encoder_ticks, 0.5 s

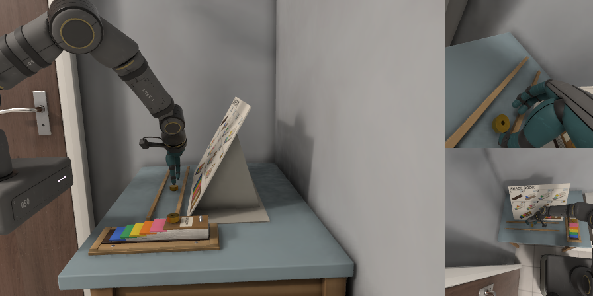R joints 3 55 39 98 11 22 -81, 419 304 818, -1 0 -100, 0 100 0, 40, tips 12 13 104, 20 66 105, 6 65 106. Torso joints 559. Base. Camera 533 -649 1101, 3 98 -20, 100 -4 -3
2085,2669,2491,3164,2169,2296,1129,40,12,13,104,20,66,105,6,65,106,559,0,0,2048

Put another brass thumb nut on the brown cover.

2081,2710,2485,3158,2159,2268,1113,40,12,13,104,20,65,105,6,66,105,559,0,0,2048
